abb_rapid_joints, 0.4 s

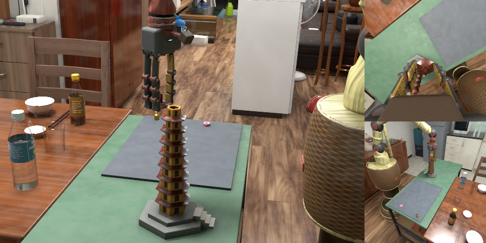R joints -24 15 27 84 0 55 53, 585 242 282, 0 0 -100, -49 -87 0, 48. Torso joints 227. Base. Camera 337 1301 649, 17 -92 -37, -98 -19 2
MoveAbsJ [-23.6,14.6,26.6,83.6,-0.2,54.7,53.3], vmax, fine, tool0;
g_MoveTo 48.3;
Set_torso [226.6];
Set_base [0.0,0.0,0.0];

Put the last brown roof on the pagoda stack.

MoveAbsJ [-31.2,12.7,23.8,82.5,0.3,60.9,60.7], vmax, fine, tool0;
g_MoveTo 40.7;
